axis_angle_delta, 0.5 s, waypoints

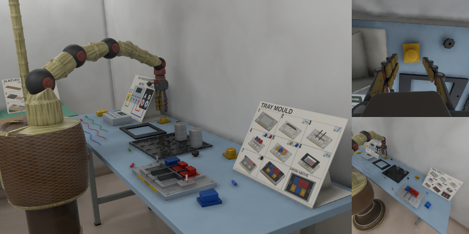R 747 422 896, 0 1 -100, 19 -98 -1, 64. Base. Camera -10 -1777 1376, 35 91 -23, 93 -37 -7

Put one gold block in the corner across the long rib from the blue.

position: 0.2 -0.3 -5.1; rotation: -0.13 0.13 0.98 0.5
base: 0.0 0.0 0.0
